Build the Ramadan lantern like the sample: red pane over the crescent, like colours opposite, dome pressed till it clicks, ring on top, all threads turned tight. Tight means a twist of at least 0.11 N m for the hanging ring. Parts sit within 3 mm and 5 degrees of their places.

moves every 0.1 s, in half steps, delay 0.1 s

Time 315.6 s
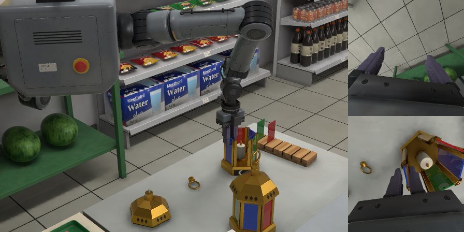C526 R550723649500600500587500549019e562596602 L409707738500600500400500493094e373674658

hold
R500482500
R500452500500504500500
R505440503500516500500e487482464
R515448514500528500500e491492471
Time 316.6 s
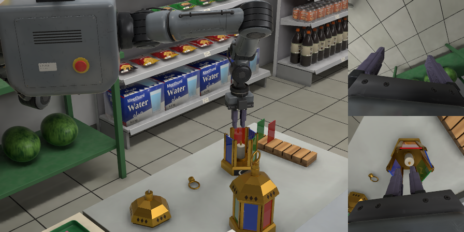C526 R560711659500600500599500513019e561595599 L409707738500600500400500493094e373674658

R556512551502536500500
R556512553500538500500
R556512553500538500500
R554512553500538500500
R556512551500538498500
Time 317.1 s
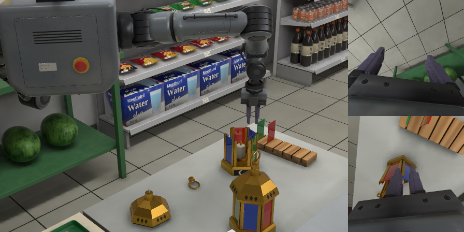C526 R576714673499600500597501477019e564601613 L409707738500600500400500493094e373674658

R556512551500536498500
R556512551500536500500
R554510551500538500500
R554510551500538498500
R546510542500532498500
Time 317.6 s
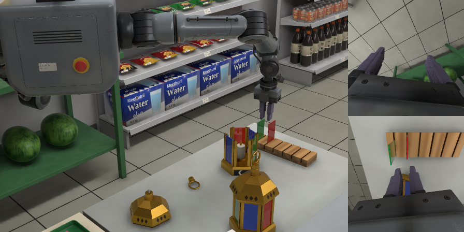C526 R591718687499600500583500444019e563608629 L409707738500600500400500493094e373674658

R534508530500522498500
R522504518502512498500
R510502508502504500500
hold
hold
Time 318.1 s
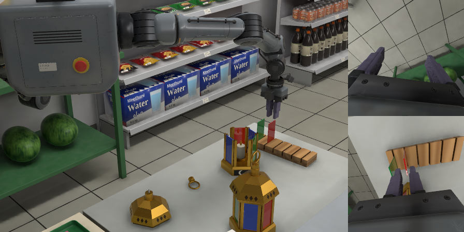C526 R598719694500600500574500432019e561613640 L409707738500600500400500493094e373674658

hold
R498524498
R498548498500502500500
R498552500
R500542500
R502524500500500498500
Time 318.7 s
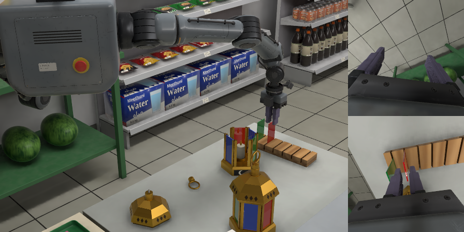C526 R597727693500600500573500432019e560617643 L409707738500600500400500493094e373674658

hold
hold
R500500500500500500480
hold
hold
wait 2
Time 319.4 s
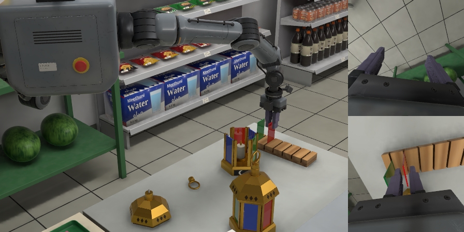C526 R597730693500600500573500432019e559618644 L409707738500600500400500493094e373674658

hold
hold
hold
R500470500
R500438498500502500500
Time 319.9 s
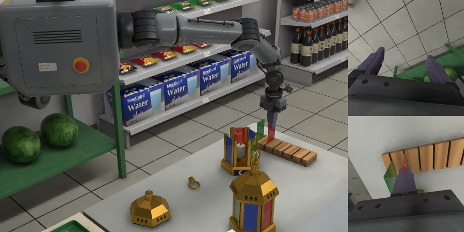C526 R597730693500600500573499432001e559618644 L409707738500600500400500493094e373674658

R499416494500512500500
R492408487500522500500
R484406479498528502500
R479410471498530502500
R470420459500532500500e509476427
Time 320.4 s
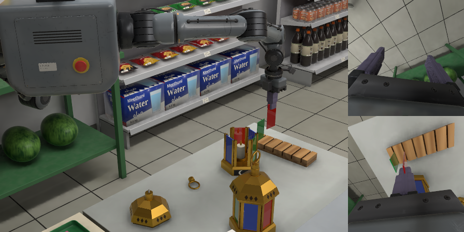C526 R595705690500600500560500420001e563608632 L409707738500600500400500493094e373674658

R462434446500534500500e503482416
R451456432498534502500e498474413
R445474423498532502500e491456418
R443488419500530502500e485448419
R441496419500528502500e481460420
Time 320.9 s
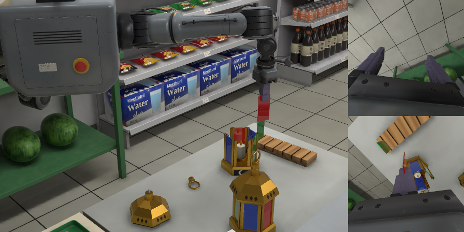C526 R583692673501600500533500406001e563600609 L409707738500600500400500493094e373674658

R441502419500528502500e477472421
R443504419500526500500
R443502421500526500500
R446502425500526502500
R457502441500520502500
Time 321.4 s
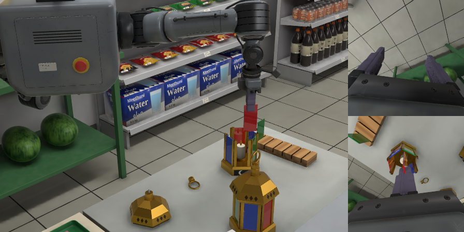C526 R567692650501600500507500400001e556591587 L409707738500600500400500493094e373674658

R470502459498512502500
R486500480498506500500
R497500494500502500500
hold
hold
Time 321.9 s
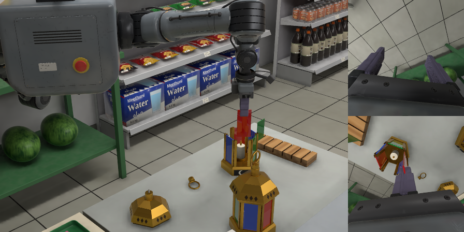C526 R561692643500600500499500400001e552589579 L409707738500600500400500493094e373674658

R498508500
R496518501
R498524500e505514505
R500528500
R500542500
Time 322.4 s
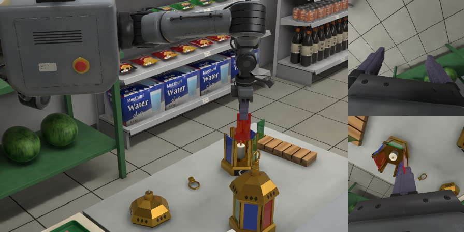C526 R561697643500600500499500400001e552590579 L409707738500600500400500493094e373674658

R500558500
R500574500
R500582500e520530533
R500574500e518528531
R500560500e513522528
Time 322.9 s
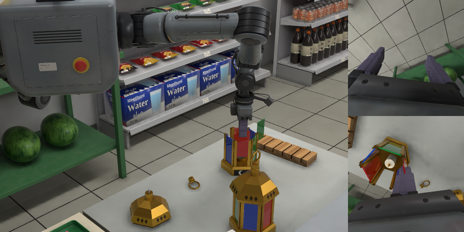C526 R561715643500600500499500400001e557596586 L409707738500600500400500493094e373674658

R500542500e508518519
R500524498e504512509
R500508498e503500506
R500502500e503496506
Re500500502
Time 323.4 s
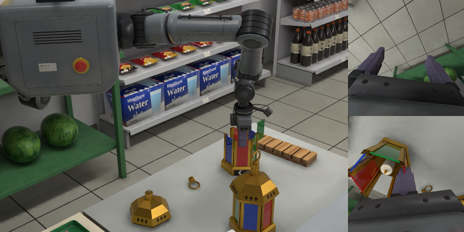C526 R561723643500600500499500400001e559600591 L409707738500600500400500493094e373674658

hold
hold
R500500500500500500518
hold
hold
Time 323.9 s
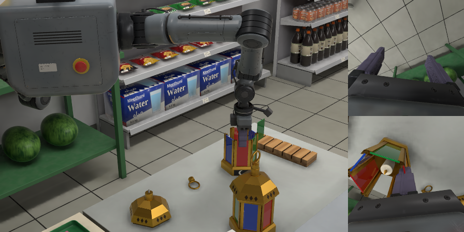C526 R561723643500600500499500400001e559600591 L409707738500600500400500493094e373674658

hold
hold
hold
R500496500
R500472500500498500500
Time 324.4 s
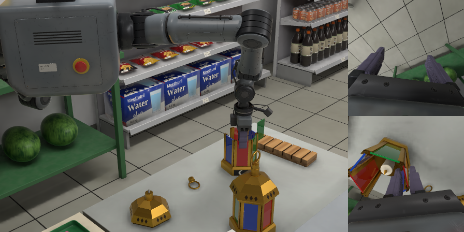C526 R561723643500600500499500400019e559600591 L409707738500600500400500493094e373674658

R503446504500494500500
R509440515500484500500
R514452532500474500500e500492502
R524476555500468500500e513508536
R534500575500466500500e524518563
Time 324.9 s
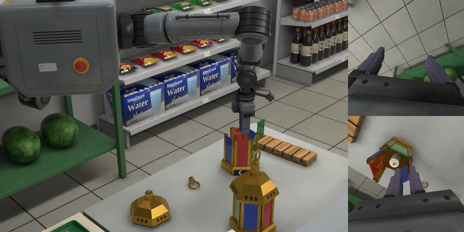C526 R564711648500600500514500401019e557596588 L409707738500600500400500493094e373674658

R540512584498466500500e526526577
R540514586500466500500
R540516586500466500500
R542516586500468500500
R542516586500468500500
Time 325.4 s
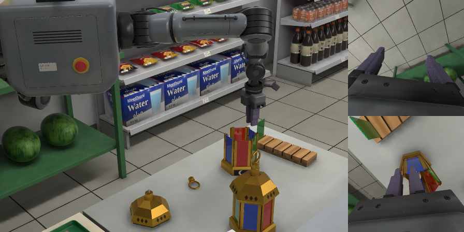C526 R574714671499600500545500411019e563602609 L409707738500600500400500493094e373674658

R540514586500466498500
R540514584502468498500
R537514581502470500500
R530512562500476500500
R520506543500484498500
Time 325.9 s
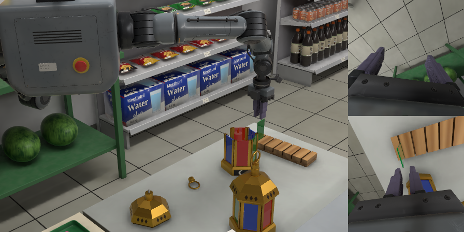C526 R585718694499600500570500428019e563610633 L409707738500600500400500493094e373674658

R512504520500492498500
hold
hold
hold
R500524500502500500500
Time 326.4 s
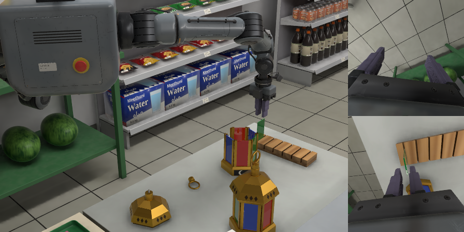C526 R587719698500600500573500432019e561612639 L409707738500600500400500493094e373674658

R500546500
R498552500
R500544500
R500524500
hold
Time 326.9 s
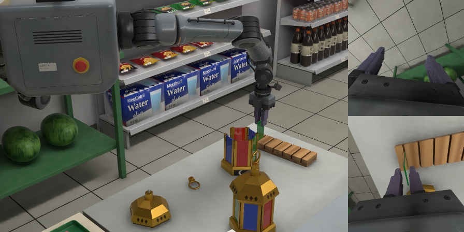C526 R587730698500600500573500432019e560616643 L409707738500600500400500493094e373674658

hold
R500500500500500500480
hold
hold
hold
hold
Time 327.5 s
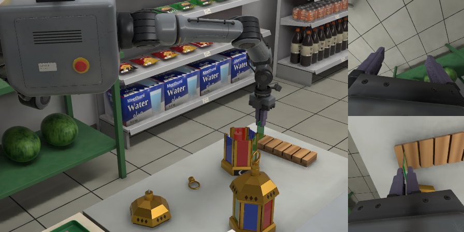C526 R587730698500600500573500432003e560617643 L409707738500600500400500493094e373674658

hold
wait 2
R500470500
R500438500
R499416496500496500500
R492408491500494500500
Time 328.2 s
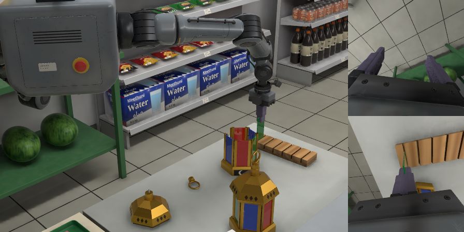C526 R587723698500600500573500432001e561614640 L409707738500600500400500493094e373674658

R483406483498492500500
R475410476498490502500
R461420464500490502500e507480438
R449434452500492500500e505484426
R438458440498492500500e500476425
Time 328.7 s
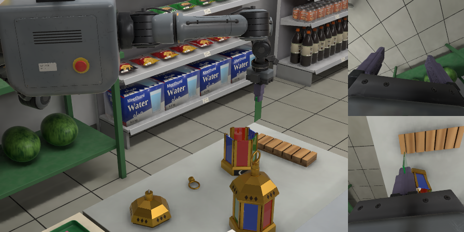C526 R581698692500600501579500438001e564606625 L409707738500600500400500493094e373674658

R431476433498490502500e494466436
R429490432498492502500e492460436
R427498432498492502500e490460443
R427504432500492502500e487470441
R431504435500494502500
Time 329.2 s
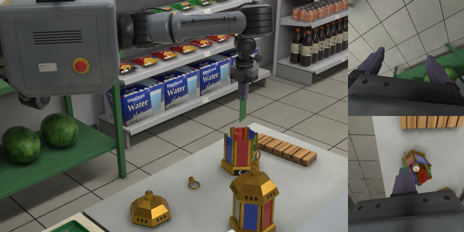C526 R563692675501600500583500445001e562597606 L409707738500600500400500493094e373674658

R446502449500494502500
R463502464
R481500483498498500500
R495500495
hold
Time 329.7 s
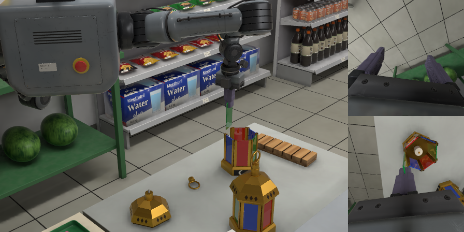C526 R550692662500600500586500449001e560593596 L409707738500600500400500493094e373674658

hold
R500510498
R500518498
R500522500
R500526502
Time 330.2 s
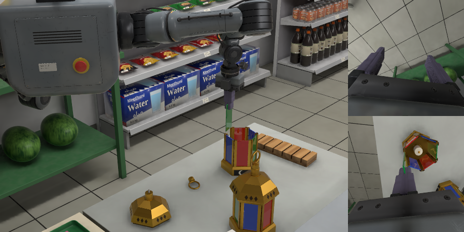C526 R550694662500600500586500449001e560593597 L409707738500600500400500493094e373674658

R502542500
R502558500
R500574500e509522529
R500582500
R500574500
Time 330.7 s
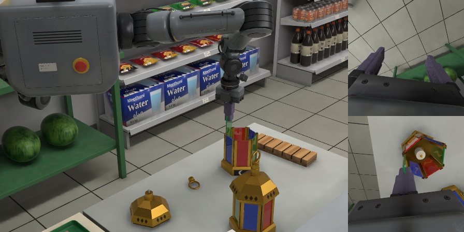C526 R550708662500600500586500449001e562596603 L409707738500600500400500493094e373674658

R500560500
R500542500
R500524500
R500510500
hold
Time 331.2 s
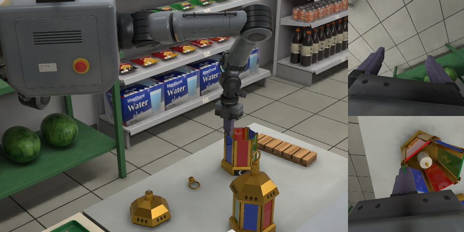C526 R550723662500600500586500449001e563601611 L409707738500600500400500493094e373674658

hold
R500502500
L500496500
Re501498504 L500492500e500492500
Re501494508 L500488500e500486500
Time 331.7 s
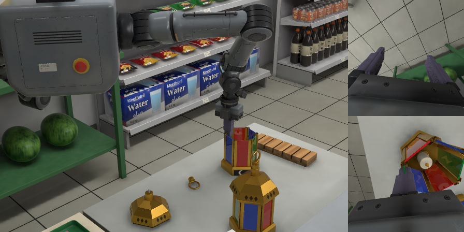C526 R550723662500600500586500449001e563601612 L409707738500600500400500493094e373674658

R500504500e502490512 L500486500e500482500
Re501488514 L498482500e500480500
Re501488516 L498478500e500478500
Re502486520 L500474500e500476500
Re502484522 L500472500e500472500
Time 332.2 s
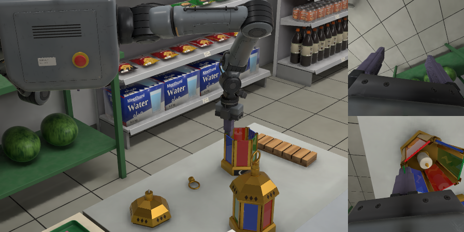C526 R550723662500600500586500449001e564598614 L409702738500600500400500493094e373669658

Re500482524 L500468500e500468500
Re501482528 L498466500e500464500
Re499482531 L498464500e500462500
Re499480531 L498462500e500462500
Re498482531 L500460500e500462500
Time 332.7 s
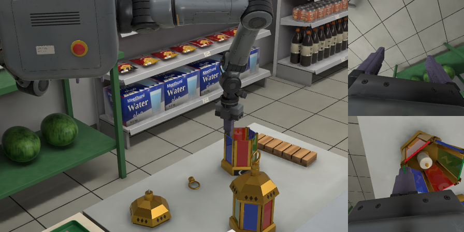C526 R550723662500600500586500449001e564593621 L409693738500600500400500493094e373660658

Re498484531 L500458500e500460500
Re496484533 L500456500e500458500
Re494484536 L498456500e500458500
Re494484534 L498456500e500460500
Re494486532 L498454500e500460502
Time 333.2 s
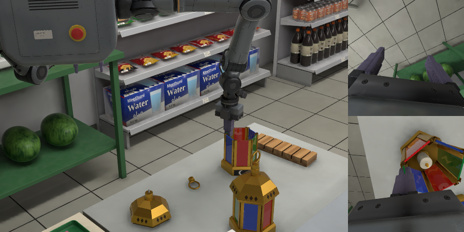C526 R550723662500600500586500449001e563587629 L409681738500600500400500493094e373649659

Re492488532 L500454500e500460502
Re491488530 L500460500e500460500
Re489490530 L498462498e500460500
Re489490530 L498460500e500460500
Re487492529 L498460500e500460500
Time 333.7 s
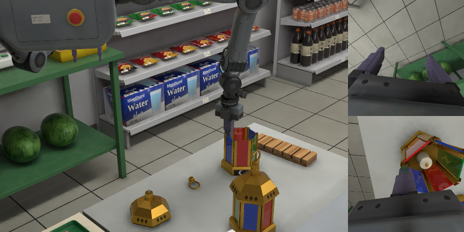C526 R550723662500600500586500449001e561583636 L409670738500600500400500493094e373638659

Re487492527 L500462500e500460500
Re485494527 L500464500e500460500
Re484494525 L500466500e500460498
Re482494524 L498468500e500460498
Re483496519 L498472500e500466498
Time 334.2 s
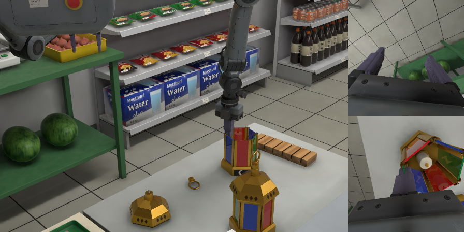C526 R550723662500600500586500449001e558580643 L409659738500600500400500493094e373626659

R500502500e486498515 L498474500e500472498
Re488498512 L500476498e500478500
Re490500510 L500480498e500482500
L500484500e500484500
L500488500e500488500
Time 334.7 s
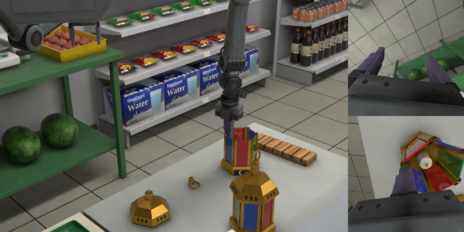C526 R550723662500600500586500449001e554579647 L409652738500600500400500493094e373619658

L500490500e500492500
hold
hold
R498502500500500500518
hold
hold
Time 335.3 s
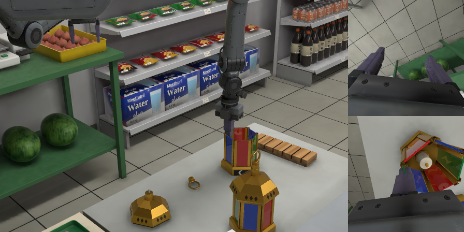C526 R550723662500600500586500449001e553579648 L409650738500600500400500493094e373617658

hold
hold
hold
hold
R500478498500498500500
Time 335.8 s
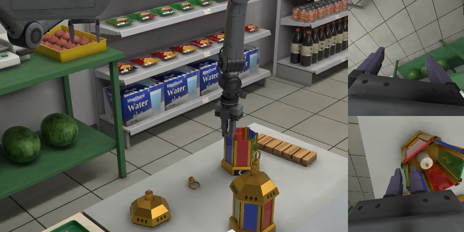C526 R550723662500600500586500449019e553579648 L409650738500600500400500493094e373617658

R500446498500496500500
R494434481500486500500
R478442449500474500500
R463466421498468500500
R457488408500468500530
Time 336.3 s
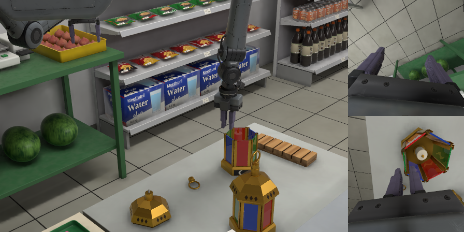C526 R548711657500600500591500459019e559568640 L409650738500600500400500493094e373617658

R451502407500470500500
R446508406500472500500e500514480
R436512414500470502500
R428516418500470500500
R422518429500472500500e488544500
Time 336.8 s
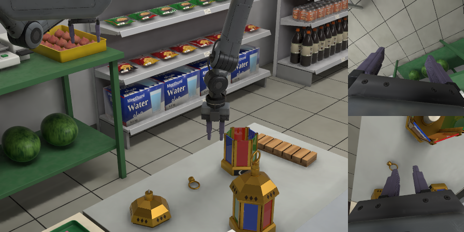C526 R534711632500600500599500487039e560569634 L409650738500600500400500493094e373617658

R420518431500472500500
R420518429500470500500
R420518431500470500500e475564494
R420518431500472502500e471566485
R420518429500472500500
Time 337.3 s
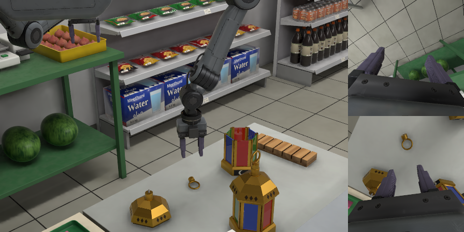C526 R512716612500600500599500515049e555585634 L409650738500600500400500493094e373617658

R420520429500470500500
R418520430500470500500e453572478
R422518431500472500500e452568468
R422518431500472500500e444566472
R432514441500476500500e445558479
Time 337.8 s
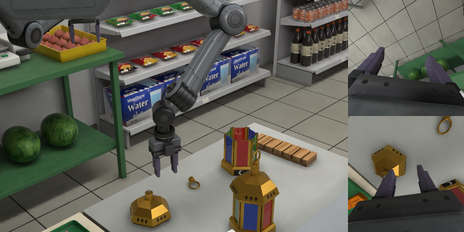C526 R490721593500600500591500542049e543605628 L409650738500600500400500493094e373617658

R449510456500482500500
R473506474500488500500
R490504490
hold
hold
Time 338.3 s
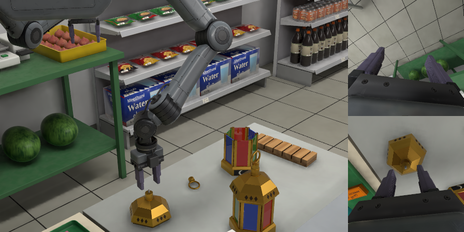C526 R478724582500600500583500555049e533615625 L409650738500600500400500493094e373617658

R498504502
R498526502
R498548500
R498554498
R500548500
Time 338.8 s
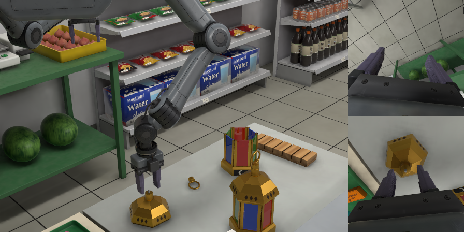C526 R478730583500600500583500555049e530617624 L409650738500600500400500493094e373617658

R500528500
hold
hold
R500500502500500500460
R500500502500500500460
R500500500500500500460
